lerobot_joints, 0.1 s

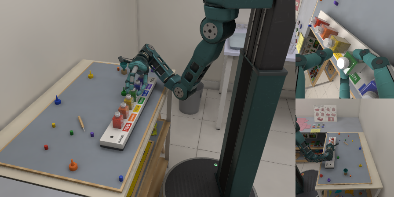R joints 43 16 108 107 -111 127, 408 -32 95, 23 75 -62, -17 -60 -78, 40, tips 0 -34 152, 23 13 158, -22 12 157. Torso joints 550. Base. Camera 350 1000 706, 0 -84 -54, -100 1 -1
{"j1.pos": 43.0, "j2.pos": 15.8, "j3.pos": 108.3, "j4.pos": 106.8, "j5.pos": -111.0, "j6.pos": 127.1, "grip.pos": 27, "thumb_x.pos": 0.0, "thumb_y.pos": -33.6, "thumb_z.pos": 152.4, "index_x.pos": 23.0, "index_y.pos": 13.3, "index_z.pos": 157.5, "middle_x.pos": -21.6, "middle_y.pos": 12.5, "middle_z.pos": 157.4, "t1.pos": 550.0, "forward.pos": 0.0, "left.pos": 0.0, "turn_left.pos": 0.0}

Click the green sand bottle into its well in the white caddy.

{"j1.pos": 42.7, "j2.pos": 15.2, "j3.pos": 106.1, "j4.pos": 105.1, "j5.pos": -111.8, "j6.pos": 124.5, "grip.pos": 17, "thumb_x.pos": 0.0, "thumb_y.pos": -33.8, "thumb_z.pos": 152.4, "index_x.pos": 9.3, "index_y.pos": 5.5, "index_z.pos": 152.7, "middle_x.pos": -7.5, "middle_y.pos": 5.0, "middle_z.pos": 152.5, "t1.pos": 549.1, "forward.pos": -0.2, "left.pos": 0.0, "turn_left.pos": 0.0}
